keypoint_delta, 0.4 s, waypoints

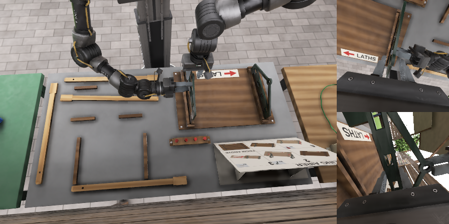R 111 780 428, 100 1 8, 1 -100 0, 34. L 118 682 429, -2 100 1, -99 -2 -10, 36. Base. Camera 920, 2 93 36, 100 -2 0

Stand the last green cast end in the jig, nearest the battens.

R500499501500464499499532499 L499530501500500500500500500 B500500500
